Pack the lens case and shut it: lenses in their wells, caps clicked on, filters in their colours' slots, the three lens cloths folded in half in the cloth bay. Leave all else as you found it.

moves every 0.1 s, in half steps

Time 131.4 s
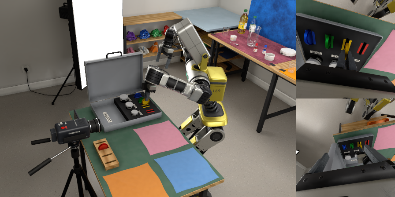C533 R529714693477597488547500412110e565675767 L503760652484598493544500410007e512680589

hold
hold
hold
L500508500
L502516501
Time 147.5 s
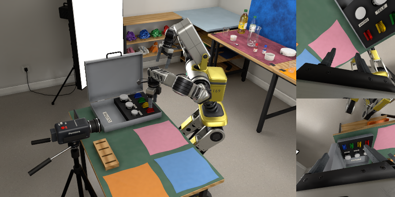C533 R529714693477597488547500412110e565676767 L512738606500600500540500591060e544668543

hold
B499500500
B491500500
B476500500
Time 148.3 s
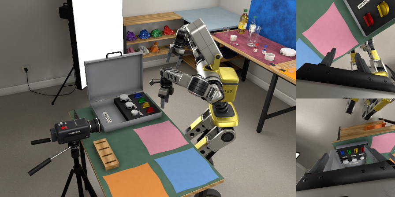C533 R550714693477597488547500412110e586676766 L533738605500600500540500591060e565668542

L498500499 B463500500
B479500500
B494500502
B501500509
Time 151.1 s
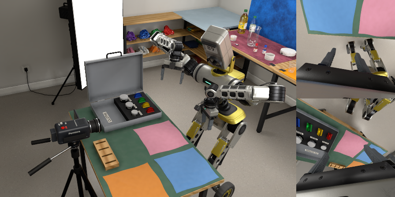C533 R539714635490597476592500461110e521676715 L581738556500600500474500597060e645668527

B538498438
B534498444
B527499456
B516500472
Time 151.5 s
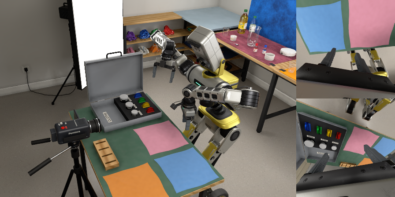C533 R526714641486597478584500446110e522676722 L554738556500600500491500600060e613668516

hold
R503498500 L504500501
hold
hold
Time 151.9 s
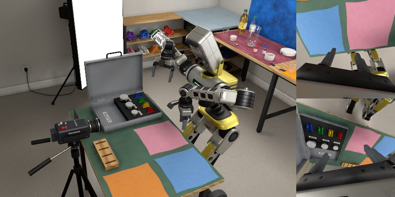C533 R526714641485597478583500444110e523676723 L552738557500600500493500600060e610668516

L498500499
hold
hold
R498504496500506500500 L500502500500496500500
R497508490500512500496 L497502500500492500500
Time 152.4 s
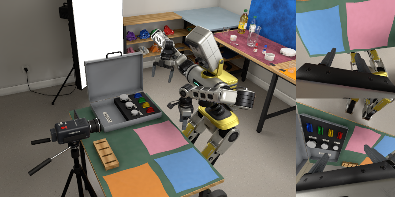C533 R525715641485597479582500443110e523675723 L552738557500600500491500600060e610668516

R496512485501520498500 L497504500501486498500
R494516481501528498497 L494506501501482498500e491504498
R495520476501534498500 L494508501501478498500
R494520475501536498496 L494508501501476498500
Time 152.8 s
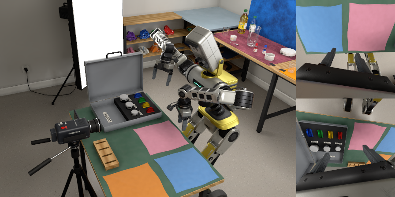C533 R524718637482597483569500428103e521671717 L551739557501600501479499598060e608669516

R492520474500536497500 L494508501501476498500
R492522474498536499497e499468462 L493508502501476498500e490506497
R495522474500538500500e501466458 L493506502501474498500e490508497
R495520474501538498497e499472454 L494508501501474498500
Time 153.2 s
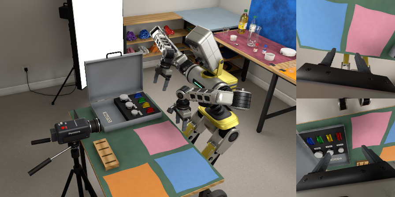C533 R523723631479597489546500411096e520664708 L549741557502600502461499592060e606669516

R495518476500534497500e497478458 L492510501501470498500
R494518481501528498500e498482463 L490510503502466497500e486514495
R496518482500526500500e498484466 L490512503502464497500e486518492
R496518482500528500496e498486466 L492514501502464497500
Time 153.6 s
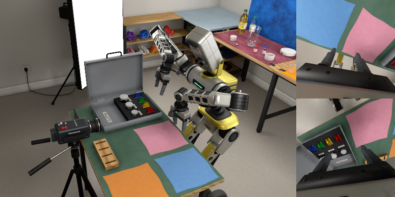C533 R522727627478597494525500403093e520660699 L548744557504600504439499579060e603671515

R496516482500528497500e498486466 L490514503501464498500
R496518482500526497497 L489514504501462498500
R498520483500526500500 L489516504504462498500e489514494
R496520485500526500500 L489516504504464498500e490522490
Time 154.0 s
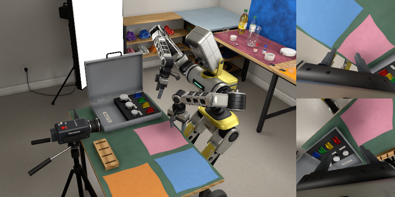C533 R521731623479598499504500400086e520657692 L545747558504600507419499559060e601672515

R496520485498524499500 L490516503503464500500
R496520485500524497496 L489516504503464500500
R496520485500524500500 L490518507503464500500
R496522485500524500497 L488520506503462500500
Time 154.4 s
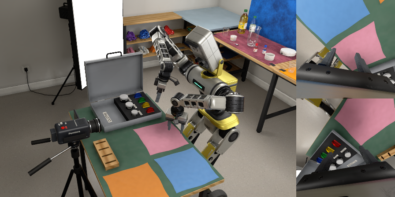C533 R520735619480598503485500401082e519656684 L543750559502599510406498535060e599674515

R498522486500524500500 L488520506504462498500e488510496
R498522486498524499500 L488520506504464498500e489520492
R496522485498524499500 L489522504503464500500e491516496
R497524488500524500495 L488522506503464500500e491508498
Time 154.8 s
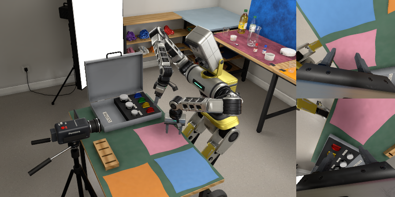C533 R519740616481598506467499406079e518656678 L540755560500599513400499507060e596677514

R496528485500526500500 L490520507503468500500e491512496
R498534483498530499497 L491516506502472501500e493520492
R496538482498534499500 L492514504503476500500
R496538482498536499496 L493512502503480500500
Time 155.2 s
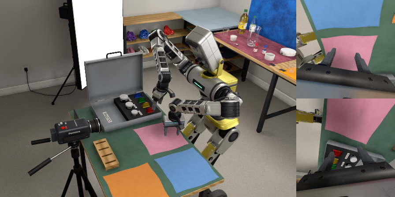C533 R519747613483598510446499416071e518657669 L538759562497599514401499485060e594680513

R496538479498538499500e499508454 L493512502502480501500
R497540480500538497497e499510454 L494514505502480501500
R497540480498536499500 L494514505503480500500
R494540481500536500497 L493512502503480500500
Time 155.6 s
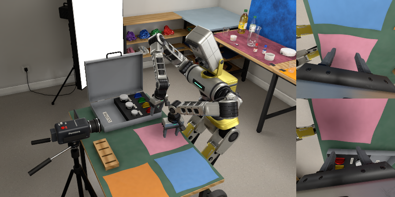C533 R518756608488598513425500434064e517660659 L537762563495599515405499470060e593680514

R496536482500534500500 L493510502502480501500
R498532483498530499500 L495512504501482498500
R498526486498522499500 L496508502501488498500
R499518492500516500500 L497504500500492500500
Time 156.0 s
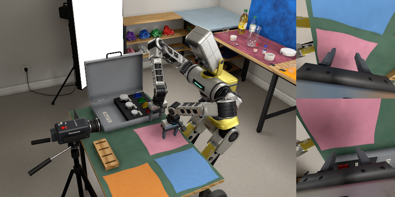C533 R517763605492598515412500453061e516664653 L536764563493599516409500458060e591680514

R501508496 L499502502
hold
R500500500498500499500
hold
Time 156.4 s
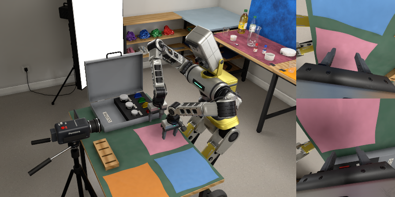C533 R517764604492598516410500456061e516665652 L536764563493599515410500456060e591680514

R500500500500500500500
hold
hold
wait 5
R500514500e491512498 L500514500
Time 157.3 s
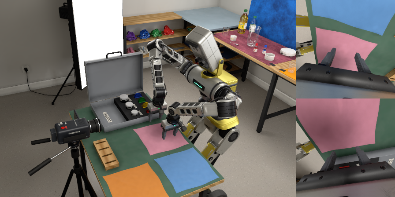C533 R517764604492598516410500456061e516665652 L536764563493599515410500456060e591680514

R500530500e481528496 L500530500
R500544500e480534490 L500544500
R500550500e480538487 L501550498502500501500
R500550500e476544489 L501552498
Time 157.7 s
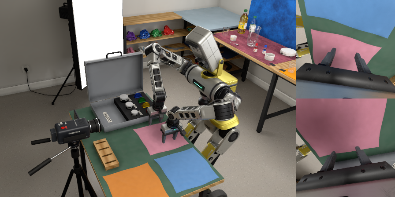C533 R517773604492598516410500456061e512672650 L536773563492598516410500456060e588684514

R498546499e475546494 L500548500e484530495
R498532499e480536497 L499534502500498500500e490530493
R500520500e487524500 L500518500e498524493
R500512500e493514500 L501512498e502518494
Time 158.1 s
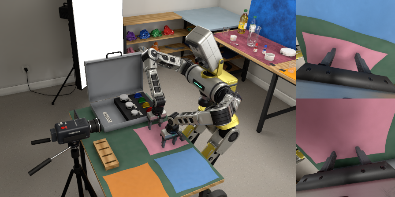C533 R517780604492598516410500456061e507679649 L536781563492598516410500456060e586689513

R500510500 L500510500e502518494
R500506500 Le502518494
R500504500500500500497
hold
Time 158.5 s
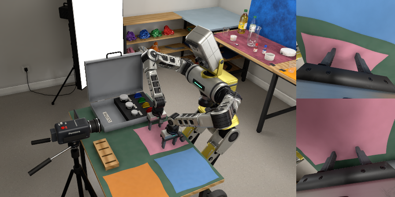C533 R517781604492599515410500456059e507680649 L536781563492598516410500456060e587692512

L500506500
hold
hold
R500504500500500500495 L500506500500500500494
hold
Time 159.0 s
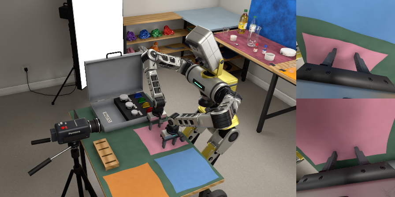C533 R517781604492599515410500456054e507680649 L536781563492598516410500456055e587693512

hold
hold
R500504500500500500494 L498506499500500500493
hold
R499504502500500500497
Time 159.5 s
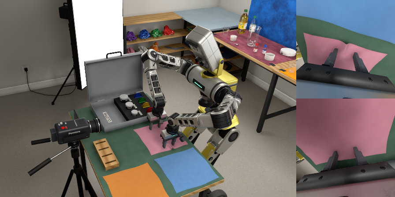C533 R517781604492599515410500456049e507680649 L536781563492598516410500456049e587693512

hold
R499504502500500500496 L498506499500500500493
hold
R498504499502500501497
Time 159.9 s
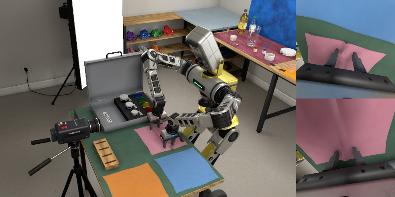C533 R517781604493599515410500456043e507680649 L536781563492598516410500456042e587693512

hold
R499504502500500500495 L500506500500500500494
hold
hold
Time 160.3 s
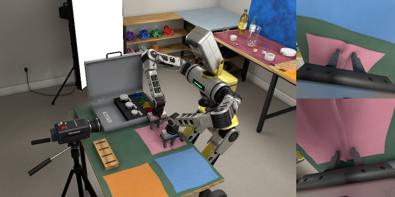C533 R517781604493599515410500456037e507680649 L536781563492598516410500456037e586692512

hold
R497504500500500500493 L500506500500500500493
hold
hold
hold
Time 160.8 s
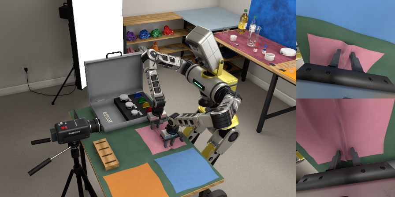C533 R517781604493599515410500456030e507680649 L536781563492598516410500456031e586692512

R499504502502500501494 L500506500501500498493
hold
hold
hold
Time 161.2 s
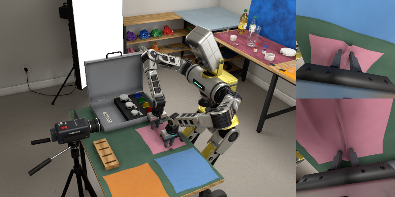C533 R517781604492599515410500457025e507680649 L536781563492598516410500456024e586693512

R500504500500498500493 L500506500500500500494
hold
R497504500500500500500
hold
R499504502500500500494 L501506498500500500493
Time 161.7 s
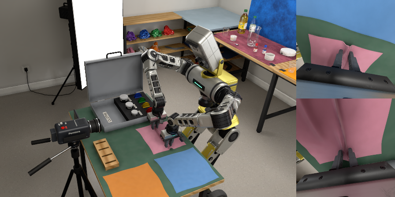C533 R517781604492599515410500456018e507680649 L536781563492598516410500456019e586693512

hold
hold
hold
R500504500502500501494 L501506498501500498494
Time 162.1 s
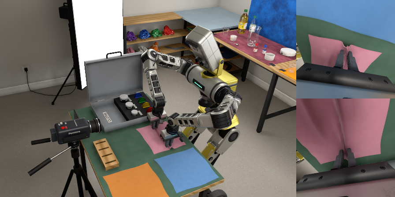C533 R517781604492599515410500456004e507680649 L535781563492598516410500456005e587693512

R500504500502500501494 L501506498501500498494
R497504500500500500495
hold
hold
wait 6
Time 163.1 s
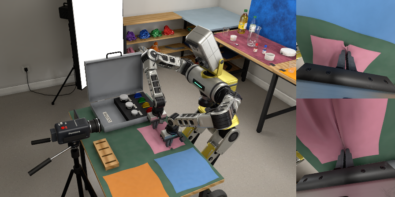C533 R517781604492599515410500456003e507680649 L535781563492598516410500456005e587693512

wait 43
R499496502 L501498498
R499488502 L501490498
R500478500 L500480500
R500472500 L502472501
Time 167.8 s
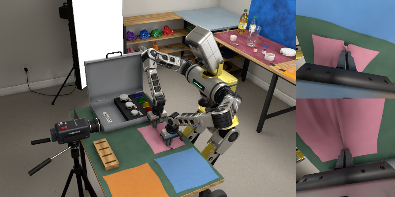C533 R517779604492599515410499456003e507679650 L536779563492598516410500456005e588692511

R500466500 L500464500
R499458502 L500458500
R500456500 L501456498
R500456500 L500456500
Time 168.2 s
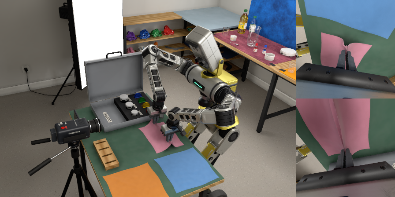C533 R517770604492599515410499456003e508674653 L536770563492598516410500456005e591688511

R500456500 L500456500
R500456500 L500456500
R502456501 L500456500
R499456502 L500456500
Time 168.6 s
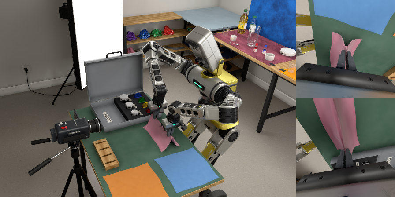C533 R517760604492599515410499456003e509670657 L536761563492598516410500456005e594685511

R500456500e513478512 L500456500
R500456500 L500456500
R500456500 L501456498
R500458500501500498500 L500456500
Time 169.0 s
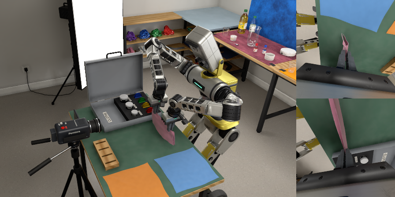C533 R517751604492599515410500456003e512666661 L536751563492598516410500456005e596681512

R499462502 L500462500
R499470502 L498470499
R500482500 L498482499
R500492500
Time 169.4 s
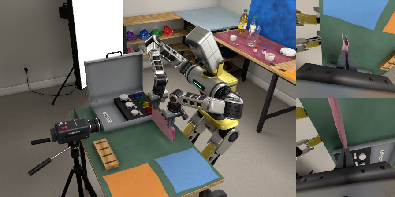C533 R517744604493599515410500456003e513664663 L536744563492598516410500456005e598679512

hold
hold
hold
hold
